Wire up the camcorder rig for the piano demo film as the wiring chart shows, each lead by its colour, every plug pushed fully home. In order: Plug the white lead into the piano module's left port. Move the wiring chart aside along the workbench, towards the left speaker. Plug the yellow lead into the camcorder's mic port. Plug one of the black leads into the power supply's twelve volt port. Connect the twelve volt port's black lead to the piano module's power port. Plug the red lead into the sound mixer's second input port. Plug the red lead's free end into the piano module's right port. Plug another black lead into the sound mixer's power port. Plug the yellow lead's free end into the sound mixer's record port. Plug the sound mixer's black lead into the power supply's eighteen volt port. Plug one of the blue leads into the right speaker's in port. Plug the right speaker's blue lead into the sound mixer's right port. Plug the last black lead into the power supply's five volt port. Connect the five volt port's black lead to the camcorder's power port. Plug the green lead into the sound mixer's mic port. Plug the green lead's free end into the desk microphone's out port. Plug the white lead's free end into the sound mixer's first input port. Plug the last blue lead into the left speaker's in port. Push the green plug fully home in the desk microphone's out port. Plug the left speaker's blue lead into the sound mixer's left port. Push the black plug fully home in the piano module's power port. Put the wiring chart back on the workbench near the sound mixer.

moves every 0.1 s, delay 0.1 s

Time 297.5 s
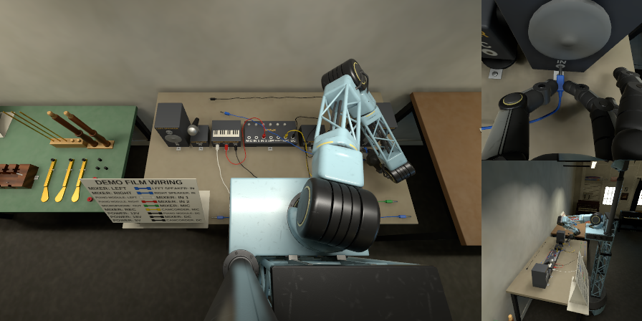C569 R669768364508576565600491498007t500481676i530594677m500512678r470594676e587651379 E500569

R500500515t500521491m500469483
R500500515t500523489m500465480
R500501515t500526487m500461476
R500502514t500529485m500458473
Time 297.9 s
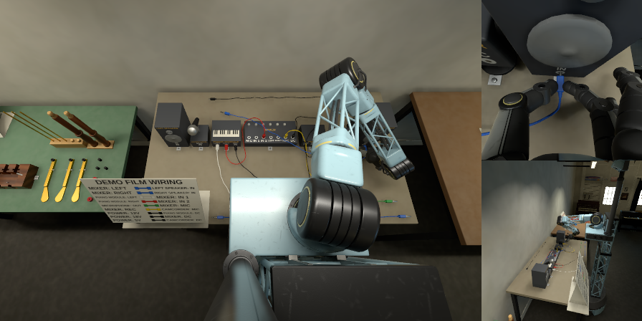C569 R669767368508576564600491498006t500482675i530594677m500511678r470595676e586651380 E500569

R500501510t500530484m500457471
Rt500530485
hold
hold
R501501504501500500500t500516494m500476489
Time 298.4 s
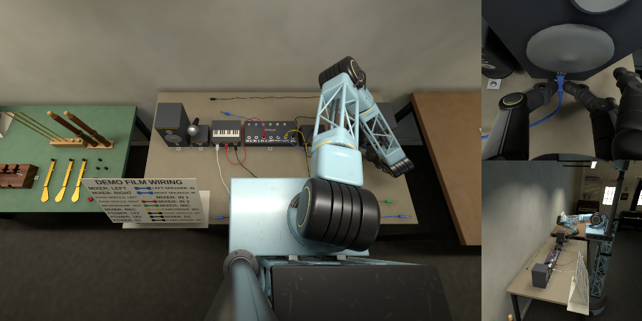C569 R669768369508576564600491498006t500482675i530594677m500511677r470595676e585650380 E500569

R501501502t500499500m500499500
R500501499m500501500
R500503496
R500505490t500500499m500500499
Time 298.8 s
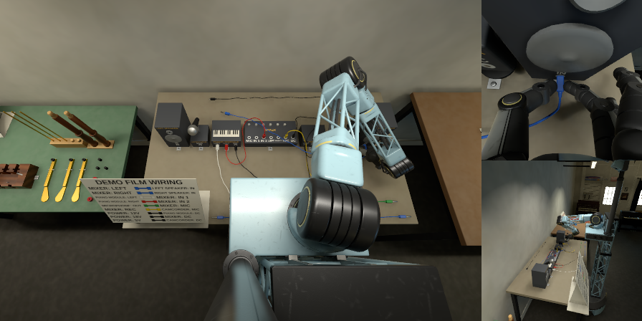C569 R669768368508576565600491498010t500480676i530594677m500514678r470595676e586650380 E500569

R500505486m500500499e505509496
R500504487t500497499m500502499e503508497
R500503491t500497500i500502499m500503500r500502499e502506498
Ri500515492m500505501r500515492
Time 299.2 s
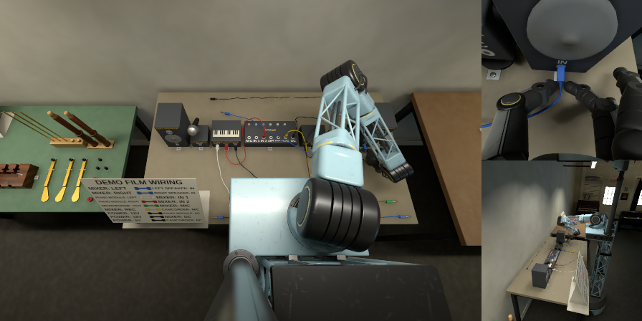C569 R669769364508576565600491498011t500479675i530594677m500514677r470595676e587653379 E500569

Rt500500501i500520489r500517491
Rt500500501i500526482m500499500r500525483
Rt500504501m500495500
Rr500511491
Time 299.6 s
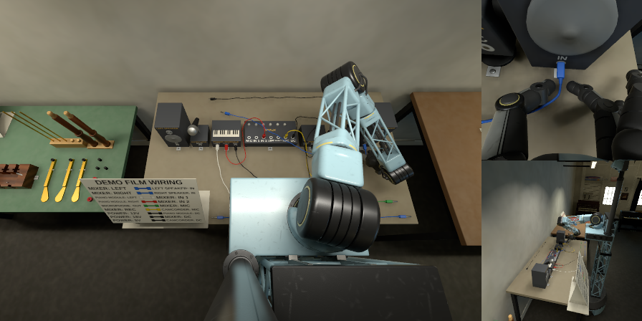C569 R669770362508576565600491498016t500477676i530618662m500517678r470618663e588654378 E500569

Rt500505500m500495500
Rt500506500m500495500
Rt500506500m500495500
Rt500505500m500495500
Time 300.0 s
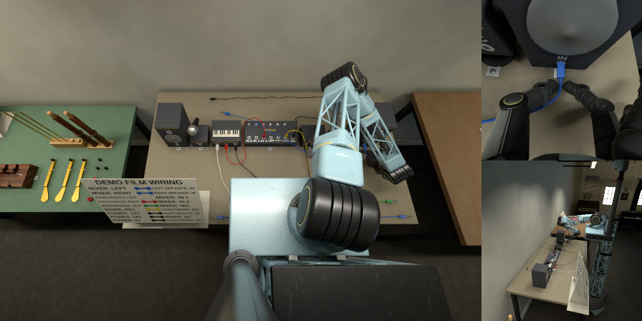C569 R669770362508576565600491498004t500483676i530624657m500511678r470624657e588654378 E500569

Rt500506500m500495500
Rt500502499m500499499
R500500500t500511495i500497503m500485493r500497503
Rt500520491i500495504m500471485r500493506
Rt500520490i500493506m500470484r500493506
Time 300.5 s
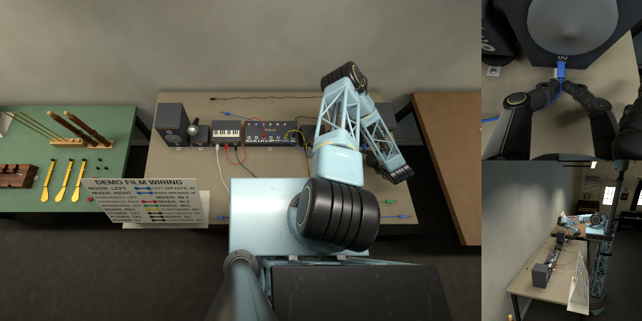C569 R669770362508576565600491498000t500486676i530623658m500509678r470623658e588654378 E500569

Rt500518492i500492506m500474487r500492506
R500500502i500492506r500492506
R500500505i500492506r500492506
R500500509t500519491i500492505m500472485r500492505
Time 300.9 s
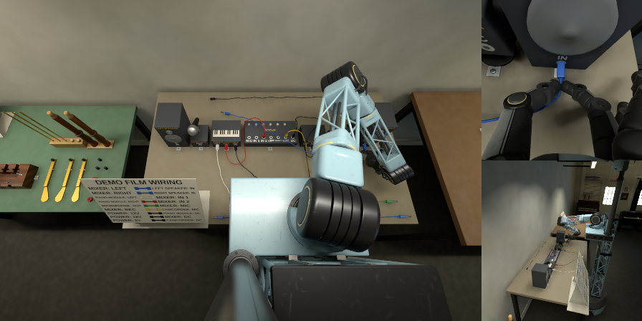C569 R669770363508576565600491498000t500487676i530614665m500508678r470613667e588653378 E500569

R500500512t500522489i500492505m500468482r500493505
R500499514t500525487i500492505m500464478r500494503
R500500515t500528485i500492505m500460474r500496502
R500500516t500530483i500492504m500457471r500499500
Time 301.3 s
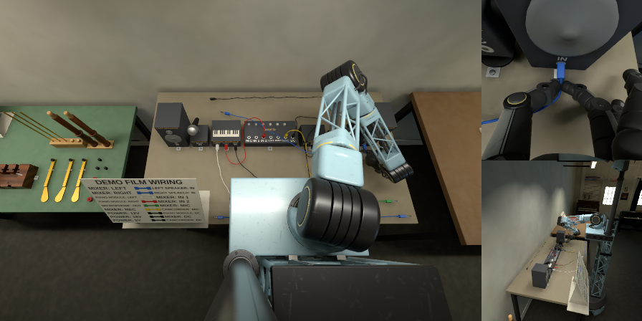C569 R669770364508576564600491497000t500487676i530604672m500508678r470604672e587653379 E500569

Ri500493504m500456470r500496502
Rt500530483i500494503r500495502
hold
R500500514r500496502
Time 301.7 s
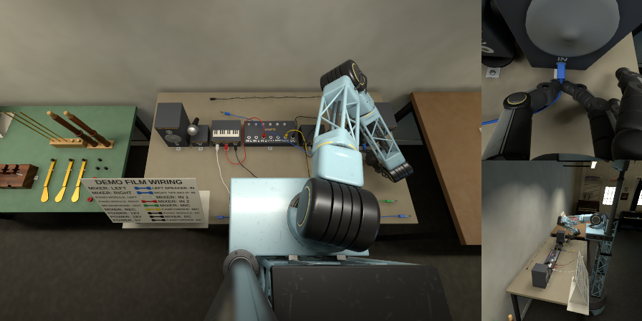C569 R669770364508577564600491497000t500487675i530596676m500508677r470599674e587652379 E500569

R500500508r500496502
R500500501m500457471
R500500500t500521489i500508496m500468481r500506497e501505498
R500500502t500503497i500517491m500493495r500517491e499504499
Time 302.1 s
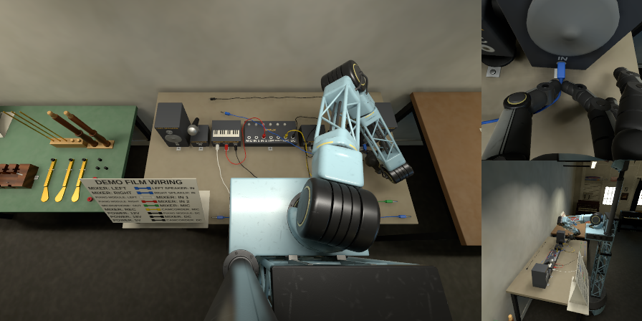C569 R669770362508576565600491497000t500488675i530595676m500507677r470596676e588653378 E500569

Rt500491500i500521487m500511500r500522486
Rt500489501i500518488m500514501r500520486
R500500501t500489501i500514489m500514501
Rt500494501i500509493m500507501r500507494
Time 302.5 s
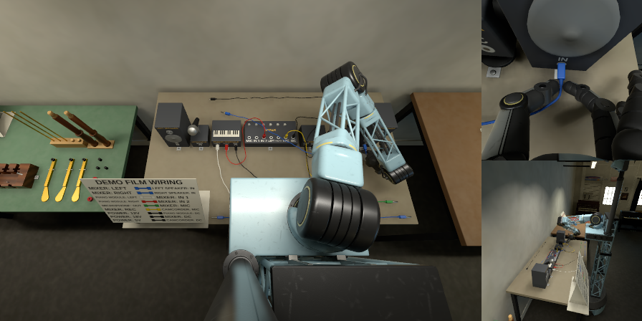C569 R669770363508576565600491498010t500482675i530616664m500515677r470617663e588654378 E500569

Rt500499500m500501500
Ri500503497r500502498
R499497498r500503497
R499493494t500498500m500502500
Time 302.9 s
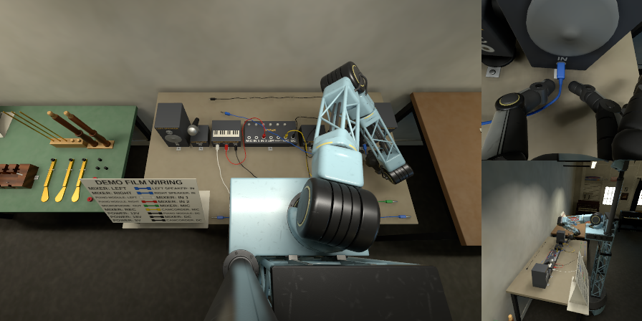C569 R669770363508576565600491498021t500477676i530624658m500521678r470622660e588654378 E500569

R496486490t500497500m500503500
R493479487r500504496
R487469488e492485506
R482463489499499499500e484481509
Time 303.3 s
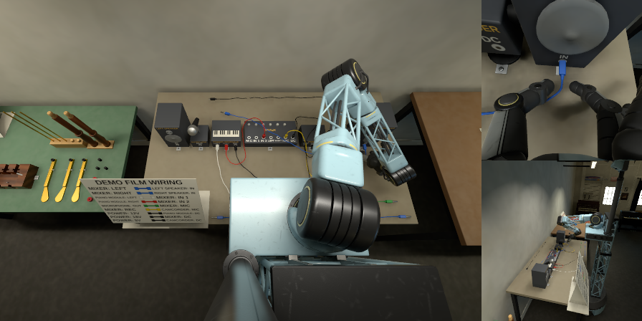C569 R667764359508576565600491497026t500475676i530625657m500524678r470622660e587651379 E500569

R477460495498497496500e473478512
R474460501498494494500r500503497e465479513
R472462506497492491500e455484512
R471465508496491488500r500504496
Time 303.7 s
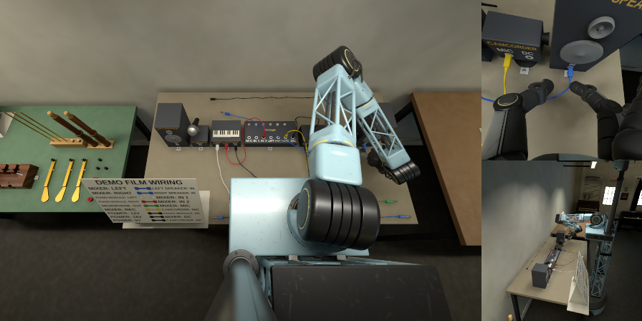C569 R657746356511577563599484503027t500474676i530625657m500524678r470622660e571640385 E500569

R469467510495490487500
R468469512494489486500e435488505
R468472514494489486500e430492501
R467474515494489487500e429492497
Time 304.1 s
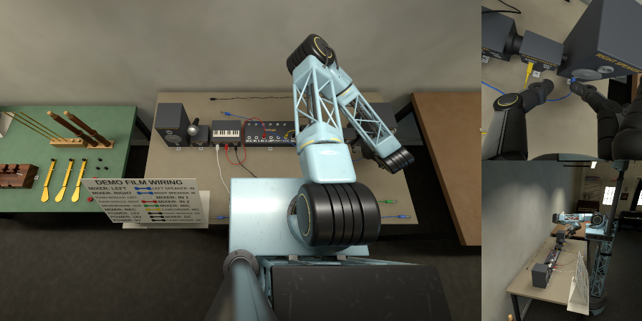C569 R643732361517579559592465520027t500474676i530625657m500524678r470621660e543635388 E500569

R466476516494490489500e428491493
R465479516493490490500
R464481516493490490500
R463483517493491491500
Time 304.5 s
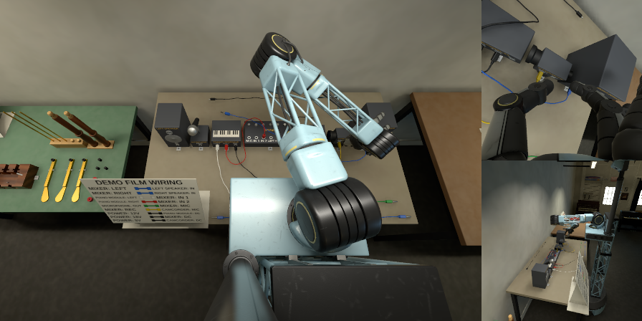C569 R631723366521581555582455535027t500474676i530625657m500524678r470621660e520632385 E500569

R462484519493491492500
R460486521493491493500e434487470
R458487522493491494500e435487466
R455489523492491496500e441483465
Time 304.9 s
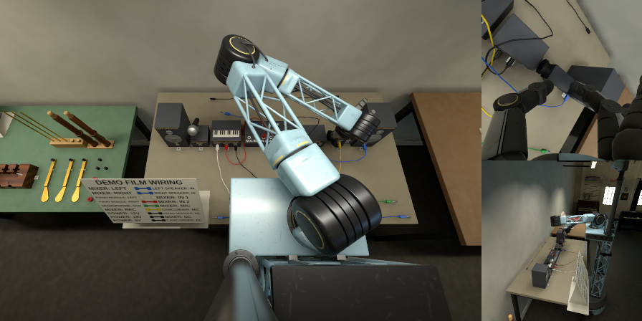C569 R612715375524584548569450552027t500474676i530625657m500524678r470621660e485625370 E500569

R454491524492491497500
R453495525492490498500
R452496526492490500500
R452498525493491502500e472479472
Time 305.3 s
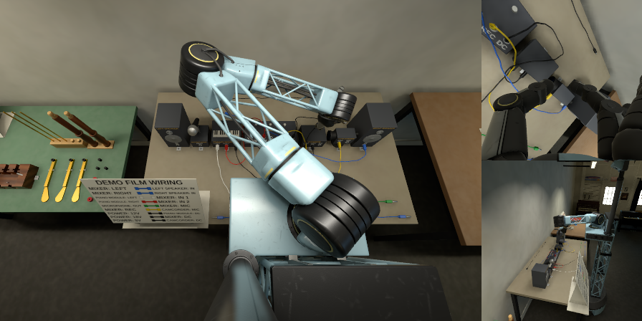C569 R592713386521589541558454568027t500474676i530625657m500524678r470621660e465615356 E500569

R453500525493491503500
R453502525493490504500
R453503525494490506500e489481486
R454505524494490507500e495485491
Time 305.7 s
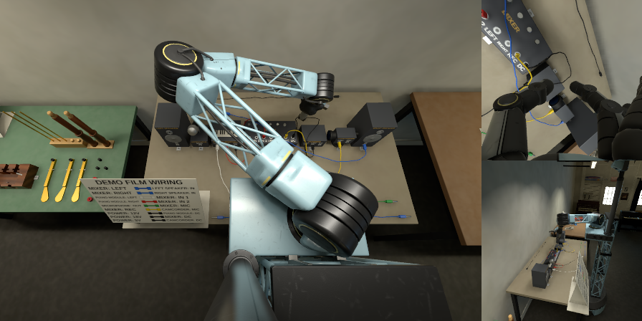C569 R571713396511593534550465579027t500474676i530625657m500524678r470621660e458607347 E500569

R453507524494490509500e500486497
R453509523495490510500e502488500
R454511522496490511500e504491503
R455513521496490512500e509494508
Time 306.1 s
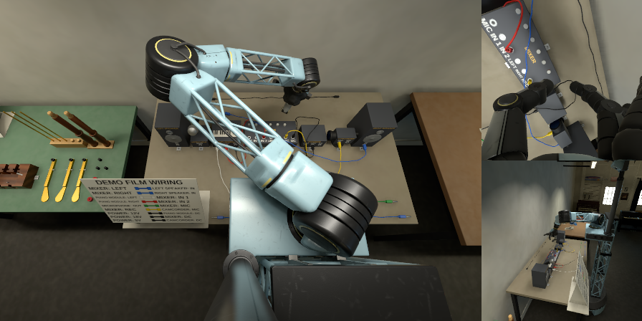C569 R550716406495596527541477588027t500474676i530625657m500524678r470621660e457602345 E500569

R455516521497490513500e512497512
R456519520497490514500e514501515
R456520519498490515500e517504518
R457523517499490516500e517509519
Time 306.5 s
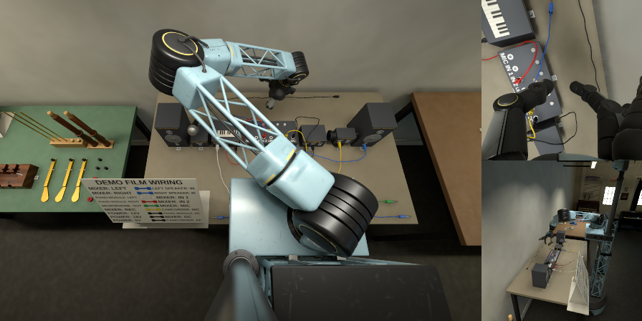C569 R530723415474594519530489595027t500474676i530625657m500524678r470621660e462602351 E500569

R457525516499490516500e520513521
R458527515500490517500e521517522
R460529514500490517500e523521523
R462532513501491517500e521526521
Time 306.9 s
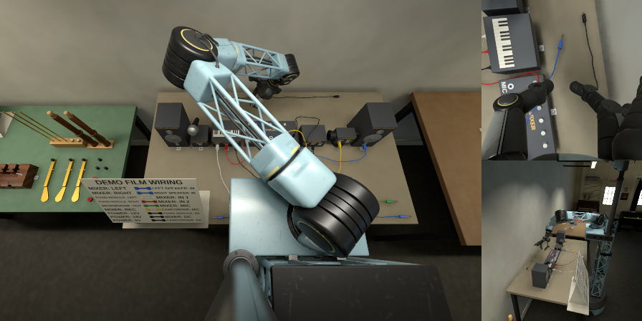C569 R511734422450586512517496598027t500474676i530625657m500524678r470621660e470609359 E500569

R463534512502492516500e522530520
R466536509502493513500e517531515
R470536507501495510500e514531512
R476532506501498507500
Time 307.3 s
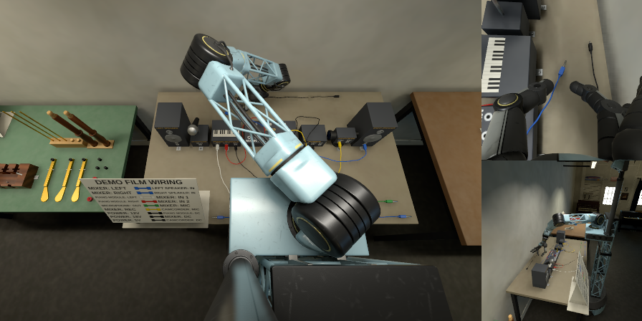C569 R495749426433574506505497600027t500474676i530625657m500524678r470621660e477623365 E500569

R483529504501499504500e505525503
R490518503e501517500
R495513500
hold
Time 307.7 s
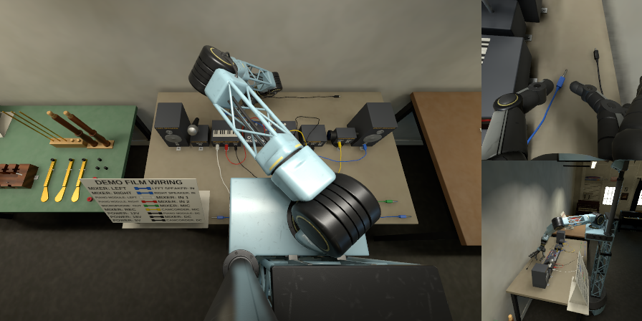C569 R488758428430571504503497600027t500474676i530625657m500524678r470621660e478629366 E500569

R501502500
hold
hold
R498503500500501500500
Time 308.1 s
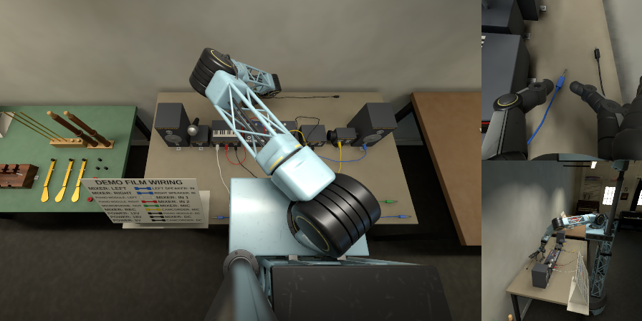C569 R488760428430571505504496600027t500474676i530625657m500524678r470621660e478629366 E500569

R495507500500502500500
R492513500500504500500
R490518501500505500500
R489521501500505500500e496514496
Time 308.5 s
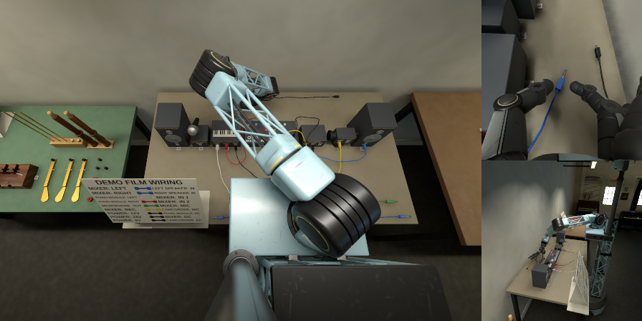C569 R485764428430571508508497600027t500474676i530625657m500524678r470621660e478631366 E500569

R490522501500504500500
R493520499501503500500
R497514500501502500500
R499509500
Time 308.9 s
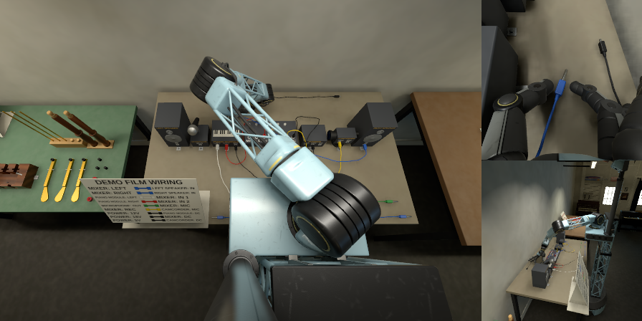C569 R481773429430571512513496599027t500474676i530625657m500524678r470621660e478637365 E500569

R500506500r500505495
Rr500505495
R500505500t500499500r500506494
Rr500506494
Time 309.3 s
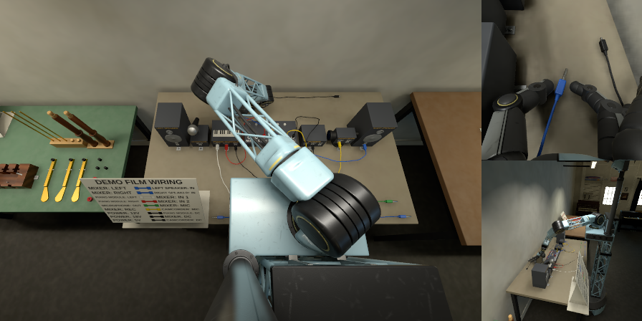C569 R481773429430570512513496599027t500474675i530625657m500524678r470623659e478637365 E500569

Rr500506493
Rt500499501r500506493
Rt500500501m500499500r500503497
R500505499t500503501m500496500r500501499
R500505498m500495500
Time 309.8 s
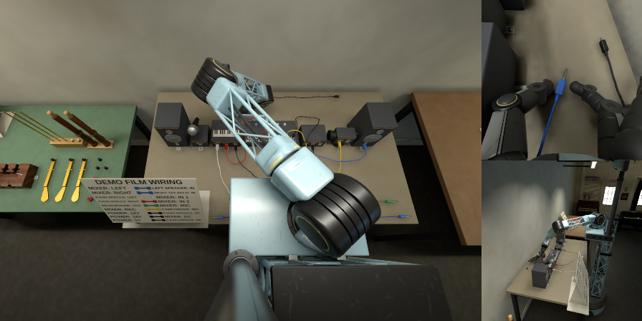C569 R481773429430570512513497599026t500474675i530625657m500524678r470624658e478637365 E500569

R500505498t500504500m500495500
Rt500504500m500495500
Rt500504500m500495500
Rt500504500m500495500
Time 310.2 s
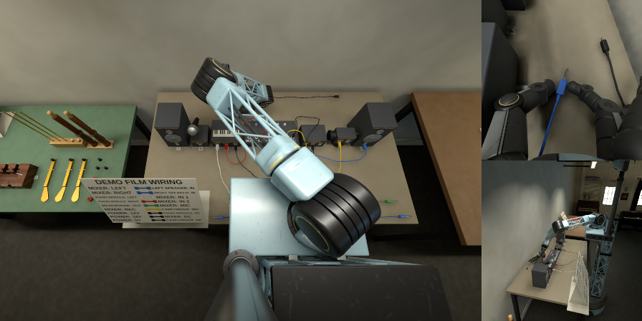C569 R481773429430570512513497599019t500476676i530625657m500519678r470624658e478637365 E500569

R500505500t500505500m500495500
Rm500495500
Rt500502500m500499500
Rt500512496i500497503m500483493r500499501
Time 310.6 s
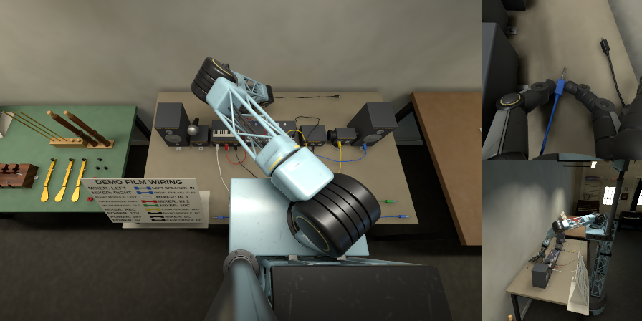C569 R481773429430570511513497599013t500478676i530625657m500514679r470624658e478637365 E500569

Rt500523490i500493506m500467482r500496503
Rt500532484i500493506m500457471r500492506
R500503500i500492506m500458472r500490508
R499499499i500492506r500490508
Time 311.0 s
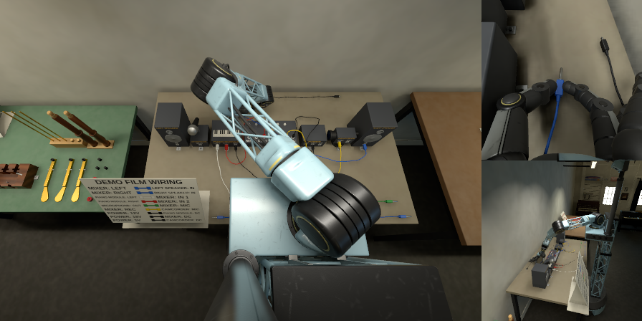C569 R481773429430570512513496599007t500480675i530619662m500511677r470621660e478637365 E500569

R499493499t500529486i500492506r500491507e498496499
R500486500i500492505e496492498
R506478502i500492505r500496503e498485500
R510474503t500524489i500492505m500464478r500498501e502480503
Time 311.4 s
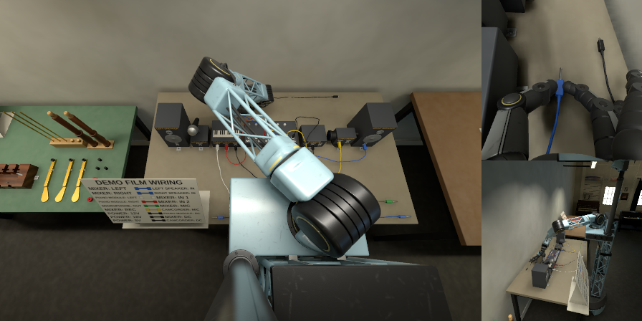C569 R481769429431571513513496599007t500481675i530608670m500511677r470609670e476633364 E500569

R507481503t500519492i500492505m500471484r500497502e501486502
R503494501t500517494i500492504m500474487r500498501
Rt500514495i500496502m500477489r500498501
Rt500513495i500498501m500479490r500500499
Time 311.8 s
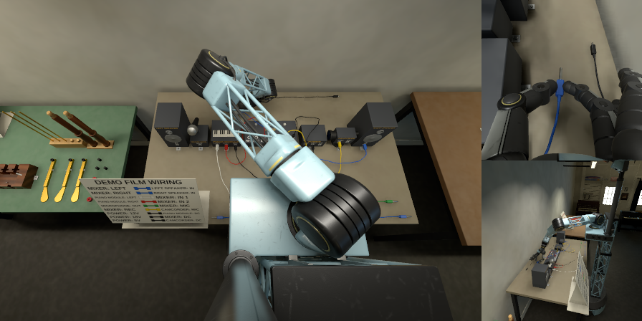C569 R484762429430571512513496599007t500481675i530600675m500511678r470607671e476629365 E500569

Ri500498501
Ri500498500
Ri500499500
Ri500498500
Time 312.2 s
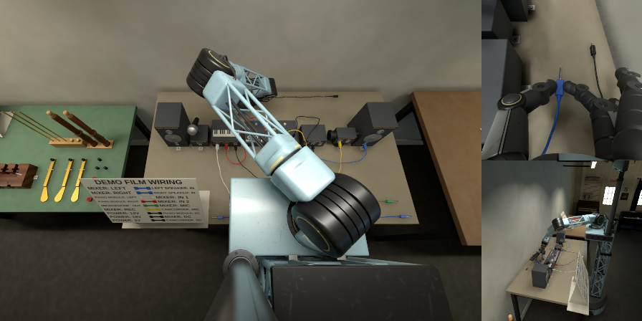C569 R484762430430571512513496599008t500480675i530596676m500512678r470601674e477629365 E500569

R504495501
R515481504500501500500
R527467507500502500500e508478507
R536460508499504501500t500515494m500478489r500507496e513476509
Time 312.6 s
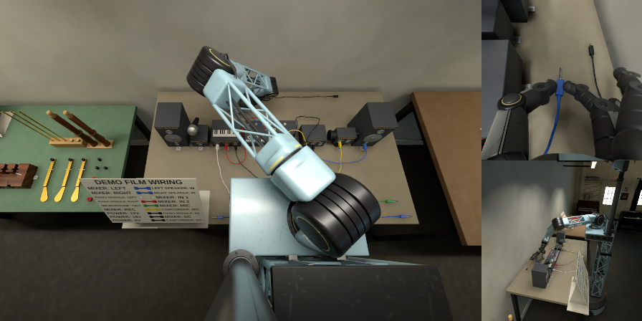C569 R488757431430571513514496599008t500480675i530594676m500512678r470601675e479623366 E500569

R539460507498506502500t500516494m500476488e516475510
R540460506498509503500t500519492m500472485e519472511
R540462503497511504500t500522490m500468481e520470510
R540461500497513504500t500525488m500464478e519469508
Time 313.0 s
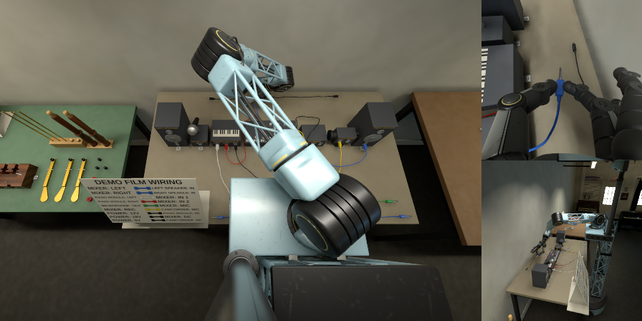C569 R505740434430569519526499597007t500481675i530594676m500511678r470606671e486611370 E500569

R539460497496515505500t500527486m500460474e518470506
R536459494495515507500t500529486m500457472e519467505
R533460490494515508500t500528486e523466505
R531462488492515508500e522466503
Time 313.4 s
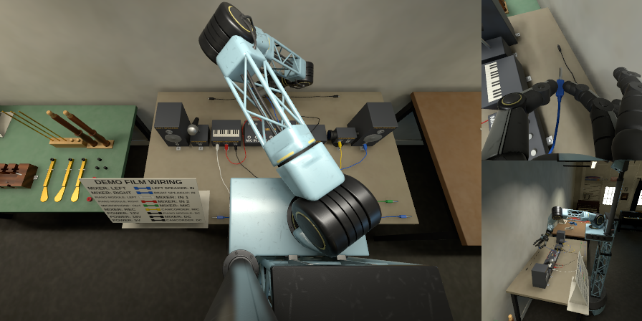C569 R519724433430565530544506590007t500481675i530594676m500512678r470607671e492601372 E500569

R528464486491515508500e518467500
R523466484490514508500e518470499
R521469483489513508500e515470497
R518472483488512508500e516473497
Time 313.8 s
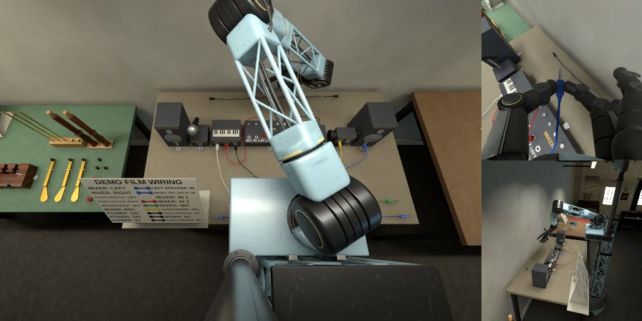C569 R532706426431561538563525574007t500481675i530594676m500511678r470607671e501583372 E500569

R516475482487511508500e514474496
R514478482486511507500e512476495
R513480481485511507500e510478494
R511482481485510506500e508480494
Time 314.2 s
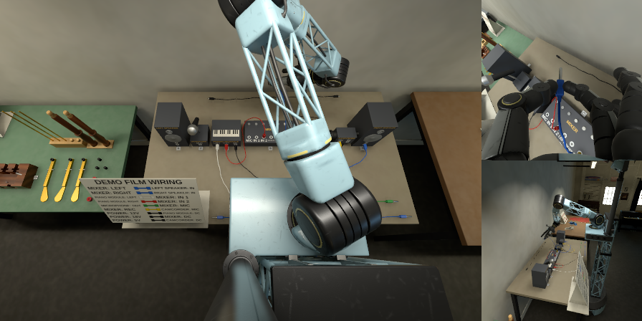C569 R538697419431561539570543557007t500481675i530594676m500512678r470607671e505574370 E500569

R509484482484509506500e507482494
R508486482484509506500e506483494
R508488482484509505500e504484493
R507489482484509505500e503487494
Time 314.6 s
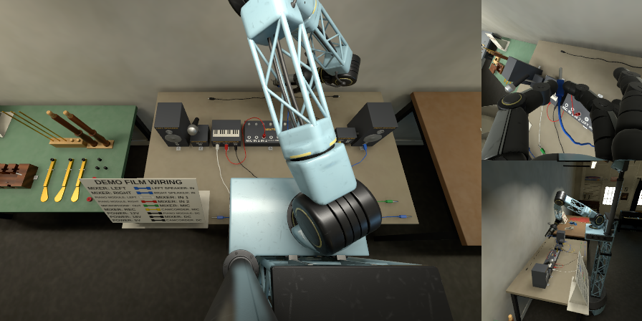C569 R543689409431564535573562531007t500481675i530594676m500512678r470607671e509564366 E500569

R506491482484509504500
R505492482483509504500
R505494481483509504500
R505495481483508503500e499494496
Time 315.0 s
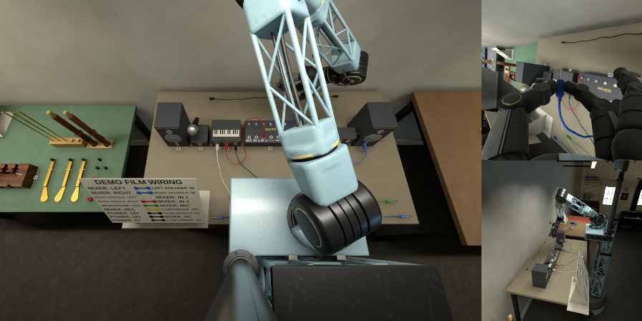C569 R545685401432567529571571503007t500481675i530594676m500512678r470607671e510559364 E500569

R504496482483508503500e497497497
R502497482483508503500e497497497
R502498482483508502500e497498498
R503499481483508502500e497499499
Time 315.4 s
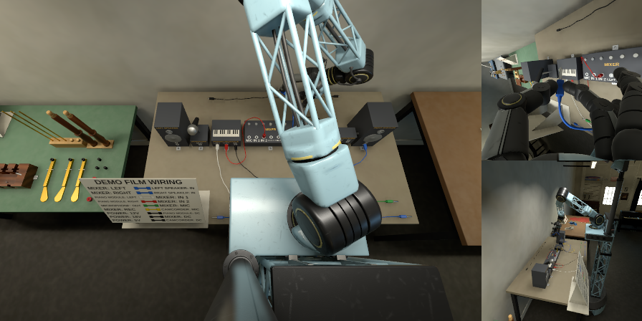C569 R547684393432570520566571476007t500481675i530594676m500512678r470607671e509557363 E500569

R502500481483508502500e497501500
R502501481483508501500e496503500
R502502481482508501500e496504501
R502503480482508501500e496506502
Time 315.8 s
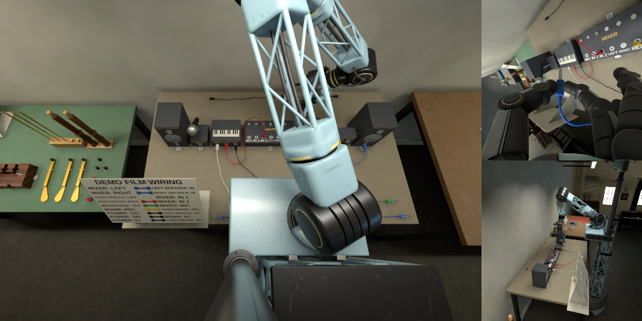C569 R548684384432573511560563451007t500481675i530594676m500512678r470607671e508558363 E500569

R502504481483508500500
R501505480483507500500
R500506479482507500500
R501508479482508499500e494514506
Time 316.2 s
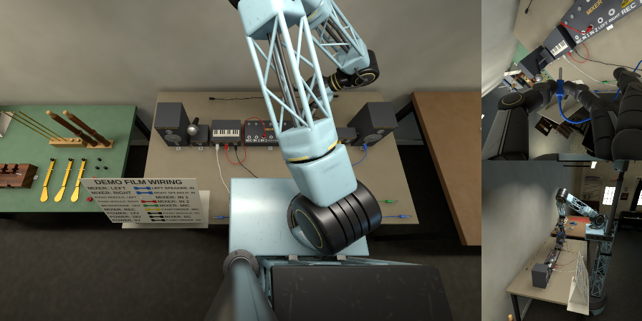C569 R548686375432574500552547429007t500481675i530594676m500512678r470607671e506561364 E500569

R501509479482508499500e493517507
R500511478482507499500e494519508
R500513477483507498500e495519507
R500515476484507498500e496520508
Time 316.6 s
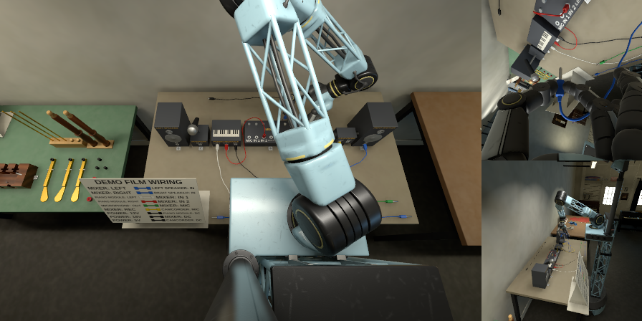C569 R549690366433573488543525413007t500481675i530594676m500512678r470607671e504569367 E500569

R500518473485506498500e498524510
R501524470487505499500e500528513
R501531469490504499500t500527487m500458472e502532514
R501538472494502499500t500522490i500498501m500464479r500499500e505536515
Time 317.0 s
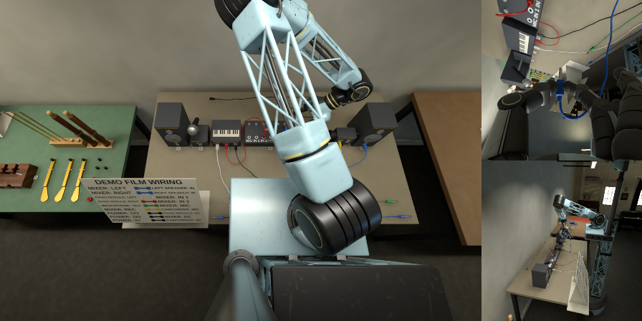C569 R549699353433571479535505406007t500481675i530594676m500512678r470607671e504581372 E500569

R500542479t500518493i500497502m500470484e506538515
R500543495t500520491i500499501m500467481r500501499e506537513
R502540512t500523489m500463477e507533511
R503535528t500526487i500501499m500459474r500506496e506526508
